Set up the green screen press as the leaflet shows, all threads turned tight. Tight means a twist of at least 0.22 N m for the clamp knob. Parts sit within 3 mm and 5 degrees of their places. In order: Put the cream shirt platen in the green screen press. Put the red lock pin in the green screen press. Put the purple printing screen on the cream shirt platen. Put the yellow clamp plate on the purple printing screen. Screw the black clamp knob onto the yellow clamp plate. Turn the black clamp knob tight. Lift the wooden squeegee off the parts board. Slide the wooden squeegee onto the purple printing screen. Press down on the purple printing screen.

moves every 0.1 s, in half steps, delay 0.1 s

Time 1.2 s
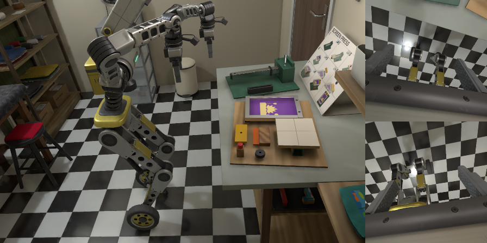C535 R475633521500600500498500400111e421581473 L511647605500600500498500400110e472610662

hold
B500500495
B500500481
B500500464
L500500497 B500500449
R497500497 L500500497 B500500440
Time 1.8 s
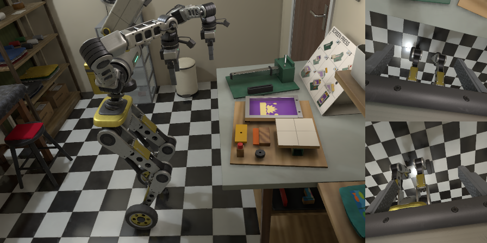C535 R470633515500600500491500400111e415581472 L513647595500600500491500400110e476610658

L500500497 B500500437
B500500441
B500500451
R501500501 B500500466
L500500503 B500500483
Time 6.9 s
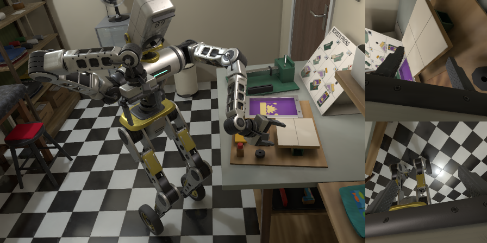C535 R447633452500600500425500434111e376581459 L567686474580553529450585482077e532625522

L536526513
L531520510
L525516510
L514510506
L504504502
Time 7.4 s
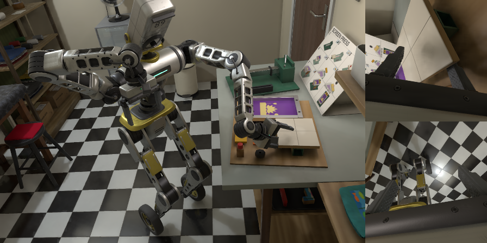C535 R447633452500600500425500434111e376581459 L576693477580553528450585482077e535629524

hold
L500500500500500500460
L500500500500500500460
L500500500500500500460
L500498500500500500460
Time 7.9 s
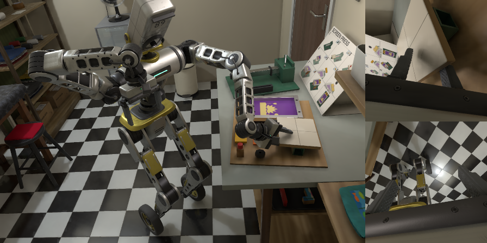C535 R447633452500600500425500434111e376581459 L577694477580553528450585482037e535629524

L500500500500500500463
hold
L493514501
hold
hold
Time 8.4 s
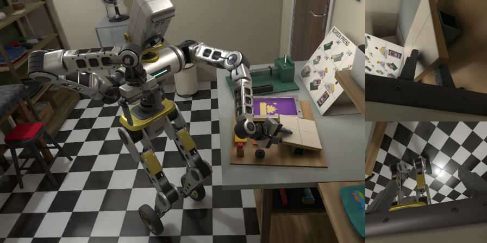C535 R447633452500600500425500434111e376581459 L577691477583549529454587485029e535629524

L494496500
L494476500
L493464501
L493460501492496512500
L499448499
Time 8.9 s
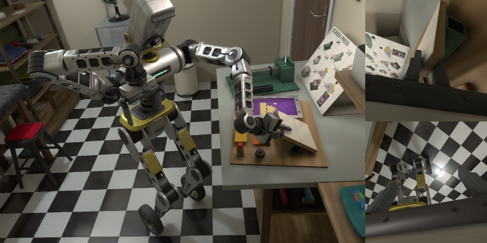C535 R447633452500600500425500434111e376581459 L577685477581550529452586485017e535625525

L499446499
L501440501
L500438500
L500440500
L500440500
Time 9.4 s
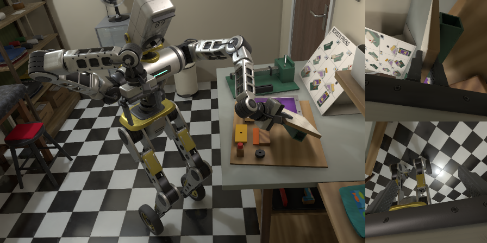C535 R447633452500600500425500434111e376581459 L576670477579555528449584482015e537615529

L500432500
L500424500
L499434501
L499454501
L500476500
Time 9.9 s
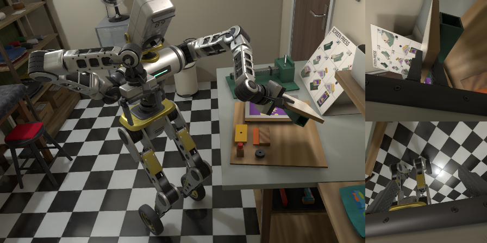C535 R447633452500600500425500434111e376581459 L576653477579554528449584482015e536606532

hold
hold
hold
L499496501503500497500 B500500503
B500500513
L500498500 B500500526
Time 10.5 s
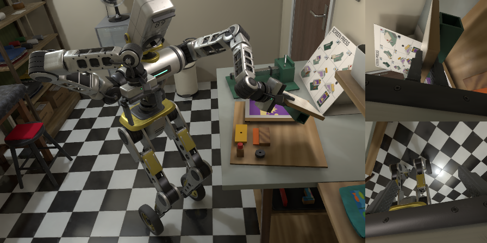C535 R448633452500600500426500433111e376581459 L577651478579554529449584482015e535605532

R501500501 L501498501 B500500539
L503498503 B500500551
R501500501 B500500560
L500498503 B500500567
L499498501502500496500 B500500571
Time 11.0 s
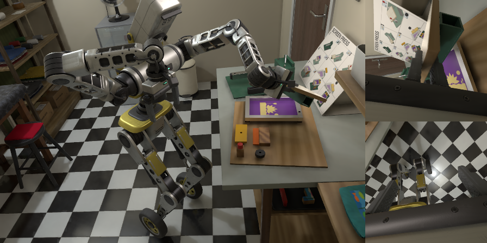C535 R466633456500600500439500421111e392581450 L589651506573554543453584473015e537605549

L499496501 B500500573
B500500571
B500500568
B500500561
B500500553
